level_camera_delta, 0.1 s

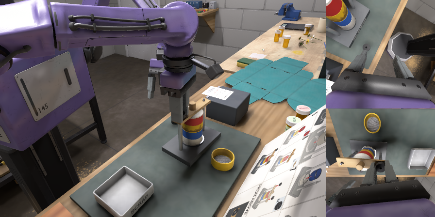R 23 307 457, 0 100 0, -46 0 -89, 26. L -26 363 648, -16 91 -38, -92 0 39, 75. Base. Camera 457, -3 54 84, 100 6 0

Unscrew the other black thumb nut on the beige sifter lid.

R500500500500490500492 L500500500500500500500 B500500500
